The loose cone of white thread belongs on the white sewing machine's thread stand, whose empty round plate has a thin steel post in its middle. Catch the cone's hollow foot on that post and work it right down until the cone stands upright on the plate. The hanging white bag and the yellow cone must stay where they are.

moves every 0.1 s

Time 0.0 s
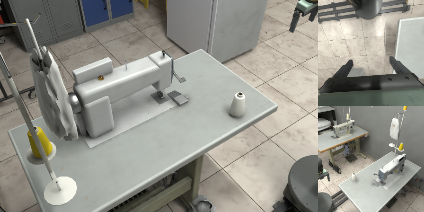C545 R652678552503599515417511445110e718588493

hold
R496502497501504502500
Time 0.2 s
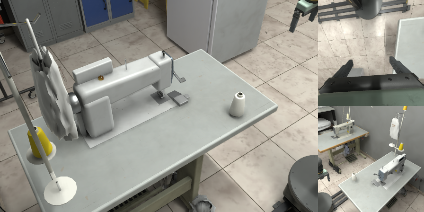C545 R652678552503599515417511445110e718588493

R489506493501511505500
R485509490502516508500
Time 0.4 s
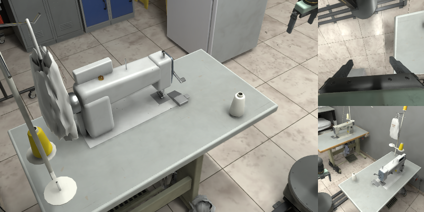C545 R649680550500599516411507454110e718588492

R484510489502517509500
R484509488501516508500
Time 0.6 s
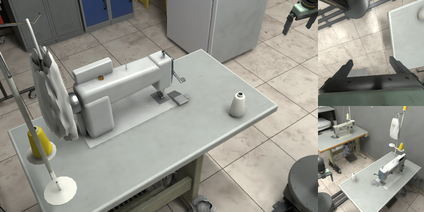C545 R645682547495598518406502466110e717587490

R484510489501516508500
R484510489501517509500
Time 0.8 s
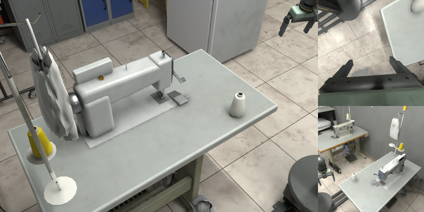C545 R642684545491598520402496479110e716587490

R484509487500516509500
R485509488500516509500
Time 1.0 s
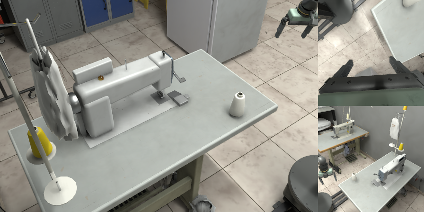C545 R638686542487597521401489491110e715587489

R486510488500516509500
R485509487499516510500
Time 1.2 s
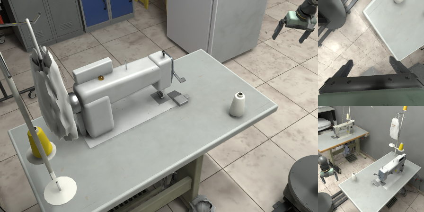C545 R635688539483596523402482503110e714587488

R485510487499516510500
R486510487499516509500
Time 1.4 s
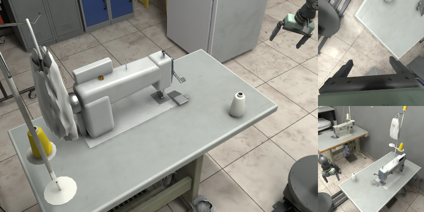C545 R632690536479595524405474516110e714587488

R486510487498516509500
R486509487497516510500
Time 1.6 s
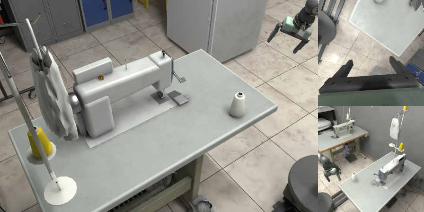C545 R629693533475593525409468528110e713587489

R487509486497515510500
R487510486497515510500
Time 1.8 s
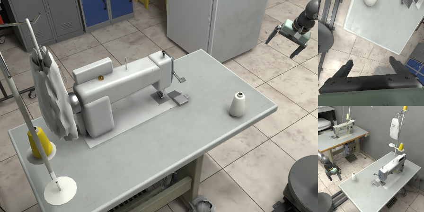C545 R626695530471592527416462539110e712588489

R488510486497516510500
R488510486496516511500
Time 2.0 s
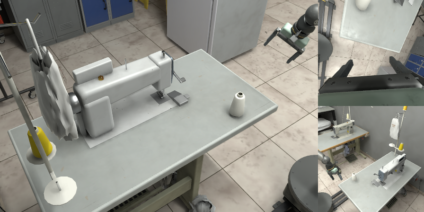C545 R623697527467590528425457550110e710588489

R488510485496515511500
R488510485496515510500
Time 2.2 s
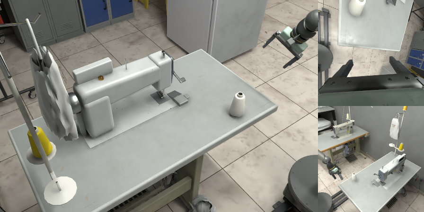C545 R620699524463588529434453559110e709588489

R488510485495515510500
R489509485495515511500
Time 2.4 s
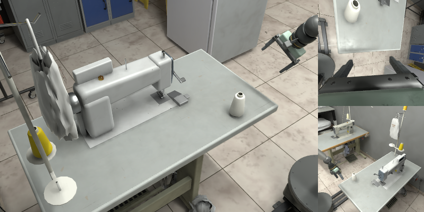C545 R618701521459586530445450567110e706588489

R490510485494515511500
R490510484494514511500
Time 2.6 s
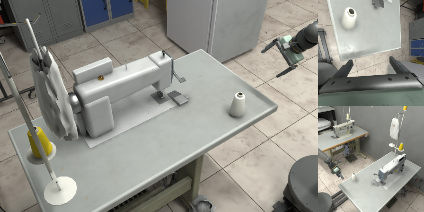C545 R615703517456584531457449575110e704589488

R490510485494514511500e489503503
R490509484494515512500e488504506
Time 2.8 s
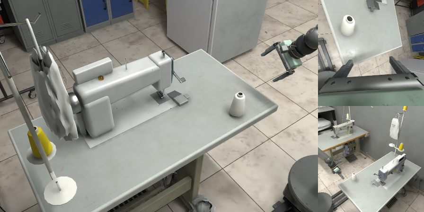C545 R613706514452581533470450581110e701589489

R491509484493514512500e487504508
R490509483492513512500
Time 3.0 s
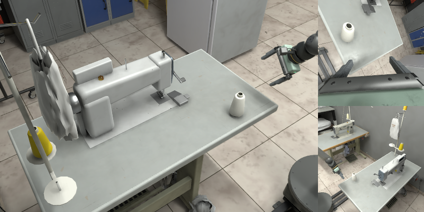C545 R611708510448579534483452586110e698590490

R491509484492514512500
R491509483492513512500
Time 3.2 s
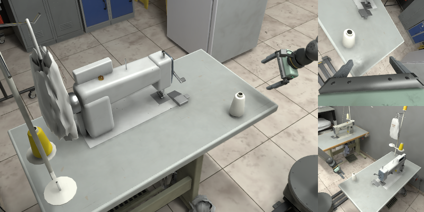C545 R609710506445576535496456590110e695591493

R492509483492513512500
R493509484492513512500
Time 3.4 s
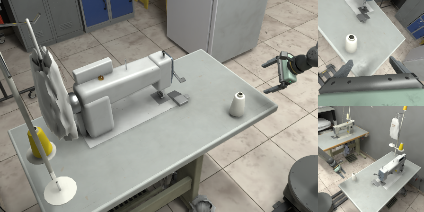C545 R608712503441573536509462592110e691593496

R493510483491512512500
R493510483491511512500
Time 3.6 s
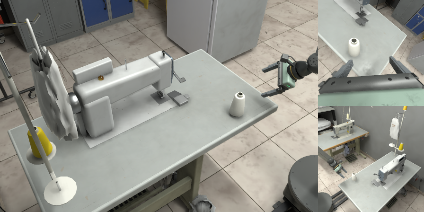C545 R606714499438570536521470593110e686596499

R493509483491511512500
R494509482491511512500
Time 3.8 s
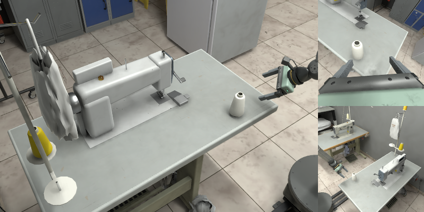C545 R605716495435566537531479593110e681599502

R495510482490511512500
R495509483490510511500
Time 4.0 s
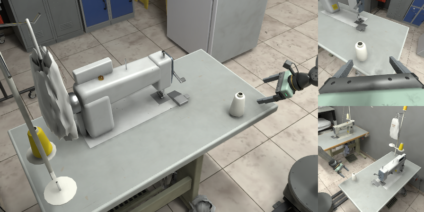C545 R603718491432563537540489591110e675603505

R495508484491509511500
R497506489494507508500
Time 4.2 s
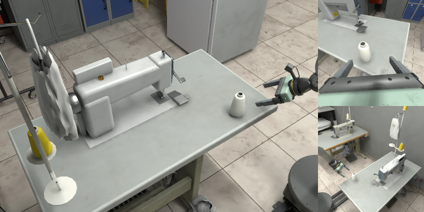C545 R602720487430560538546498589110e670607506

R499503495497503503500
hold
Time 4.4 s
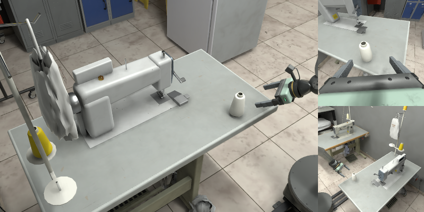C545 R602720487430560538548500588110e668609507

hold
R498502501
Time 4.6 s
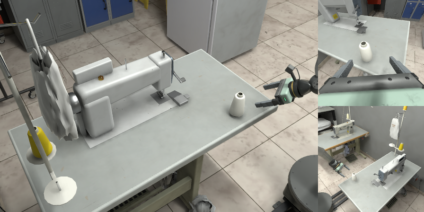C545 R602720487430560538548500588110e668609507

R491507503
R482514505
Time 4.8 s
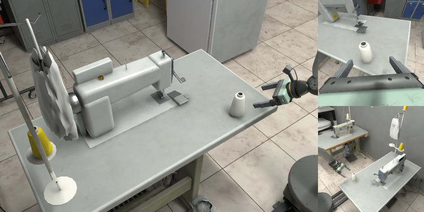C545 R599722488430560538548500588110e666610508

R475519506
R473521506
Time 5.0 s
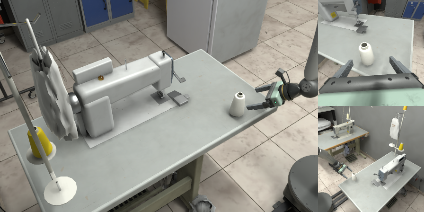C545 R594727489430560538548500588110e662615510

R474521507
R476519506
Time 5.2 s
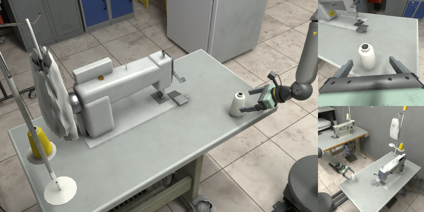C545 R588731491430560538548500588110e657621511

R479516505
R481514504
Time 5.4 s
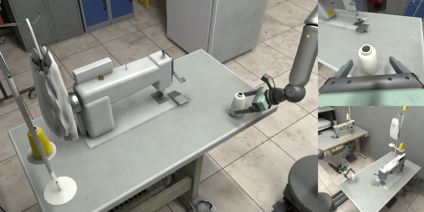C545 R584734491430560538548500588110e654625512

R484512504
R487510503
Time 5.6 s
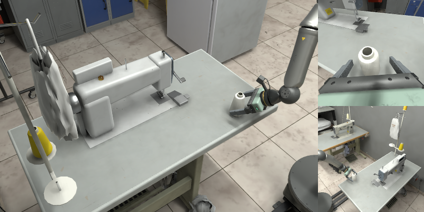C545 R580737493430560538548500588110e652628513

R493506502
hold
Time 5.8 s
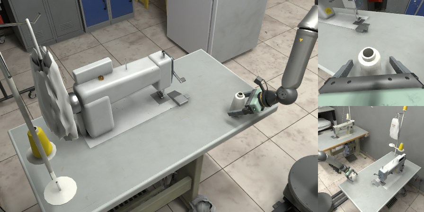C545 R579738493430560538547500588110e651630513

hold
R500500500500500500495
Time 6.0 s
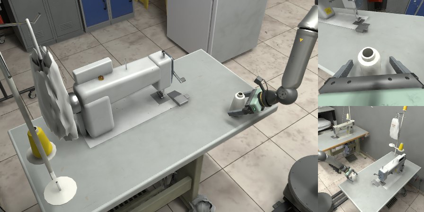C545 R579738493430560538547500588110e651630513

hold
R500500500500500500495
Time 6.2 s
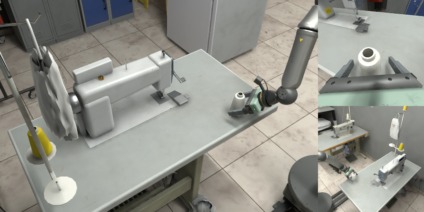C545 R579738493430560538547500588100e651630513

hold
R500500500500500500495
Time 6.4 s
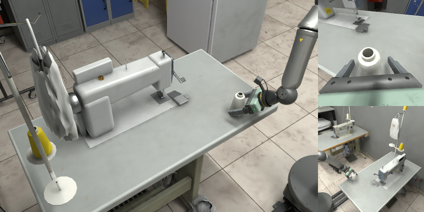C545 R579738493430560538547500588095e651630513

hold
R500500500500500500495
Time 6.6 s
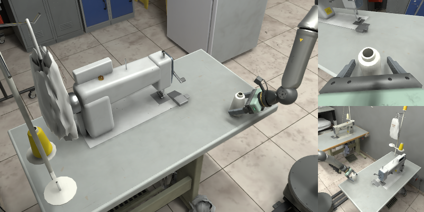C545 R579738493429560538547500588090e651630513

hold
R500500500500500500495
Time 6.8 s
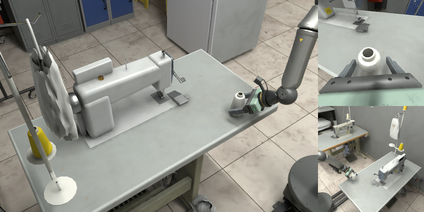C545 R579738493429560538547500588085e651630513

hold
R500500500500500500495
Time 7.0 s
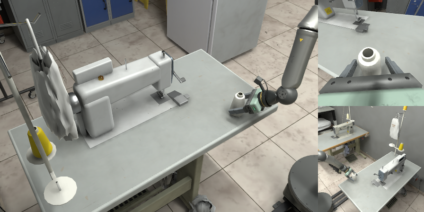C545 R579738493429560538547500588080e651630513

hold
R500500500500500500495
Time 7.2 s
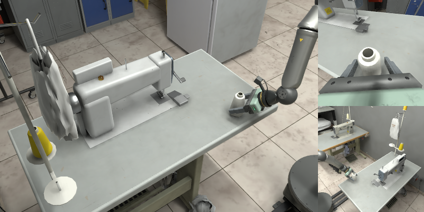C545 R579738493429560538547500588075e651630513

hold
R500500500500500500495
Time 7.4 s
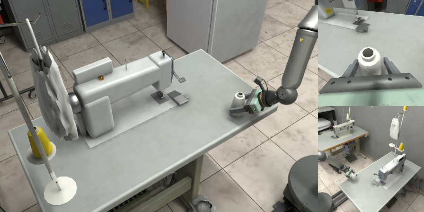C545 R579738493429560538547500588070e651630513

hold
R500500500500500500495
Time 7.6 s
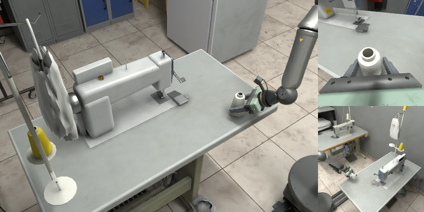C545 R579738493429560538547500588065e651630513

hold
R501500500500500500495
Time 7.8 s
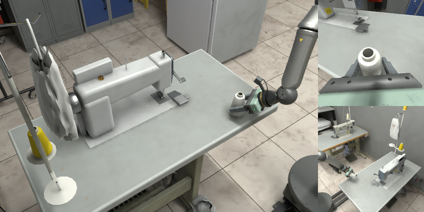C545 R579738493429560538547500588065e651630513

hold
R500500500500500500495
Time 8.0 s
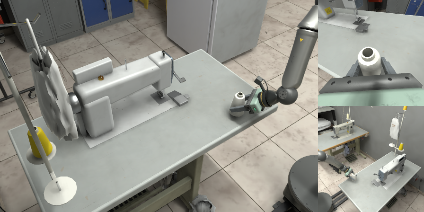C545 R579738493429560538547500588055e651630513

hold
R500500500500500500495
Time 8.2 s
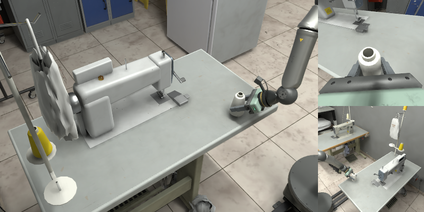C545 R579738493429560538547500588051e651630513

hold
R500500500500500500495
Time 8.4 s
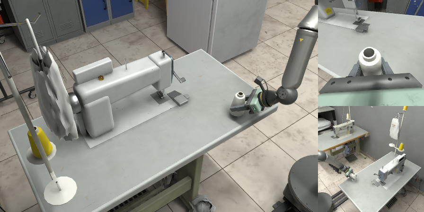C545 R579738493429560538547500588051e651630513

hold
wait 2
R502489498e506493501
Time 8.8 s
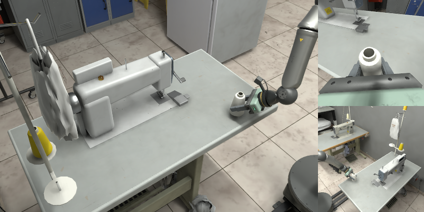C545 R579738493430560538547500588051e651630513

R503478496
R503470493500501500500
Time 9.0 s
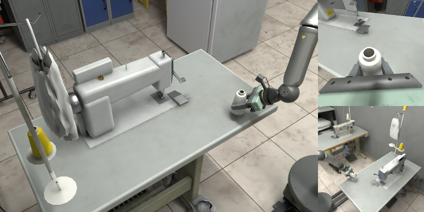C545 R580734492429560538547500588051e653626513

R501467489500502500500
R499465482500503500500
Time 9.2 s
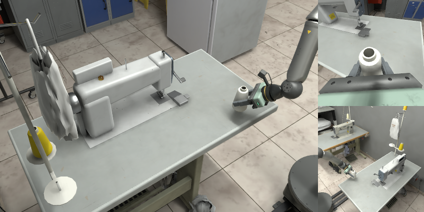C545 R580726490430560539549500587051e657620510

R496465476500504500500
R492467470500504500500
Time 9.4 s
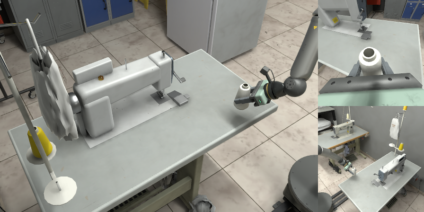C545 R579719485431560541551500586051e659616505

R490469466500504500500
R490471465500504500500
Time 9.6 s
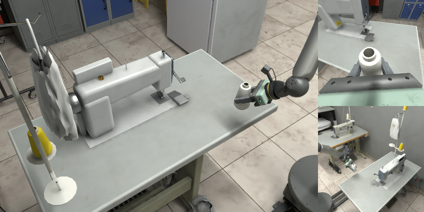C545 R577712477433560543554500584051e659613500

R489471464500504500500e496498480
R489471464500504500500
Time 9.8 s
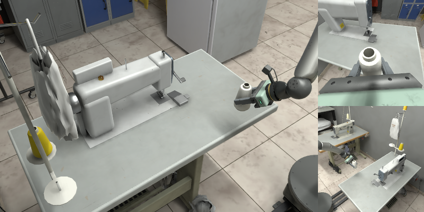C545 R575705469434560545557500582051e659612495

R489471464500504500500
R489470463500504501500
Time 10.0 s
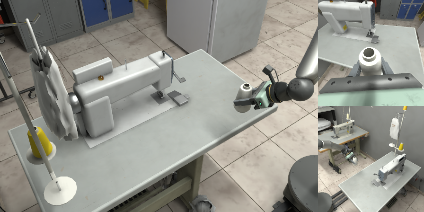C545 R572699461436560547559500581051e658612490

R488471464501505501500
R489471465501505500500e489507478
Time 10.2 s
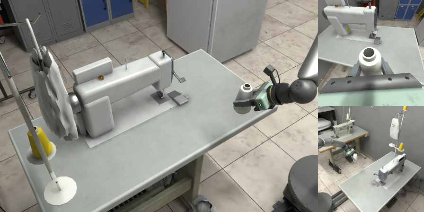C545 R570693453437560550562500578051e656612485

R490473466500504500500
R492479473500503500500
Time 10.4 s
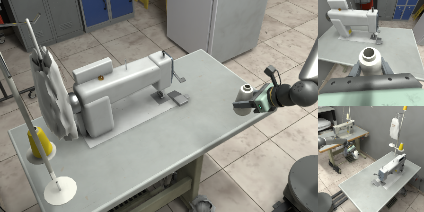C545 R568686445439560552565500576051e654614480

R494485481
R497492491500501501500
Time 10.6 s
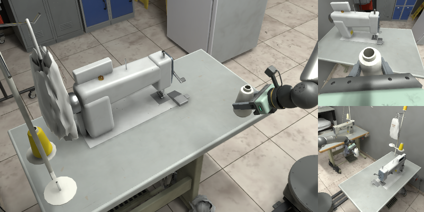C545 R566683441440560553566500575051e653615477

hold
hold
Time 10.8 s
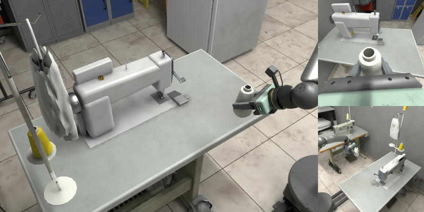C545 R566682440440560553566500575051e652615476

hold
hold
hold
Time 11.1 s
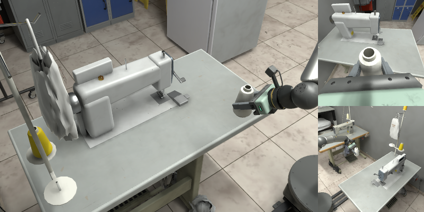C545 R566682440440560553566500575051e652615476

B505500500
B513500500
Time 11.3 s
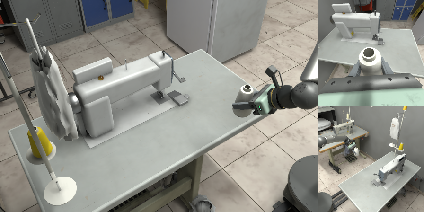C545 R565682440440560553566500575051e652615476

B523500500
B532500500
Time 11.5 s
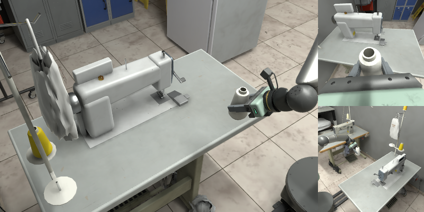C545 R560682436440560553566500575051e648615473

B540500500
B547499500
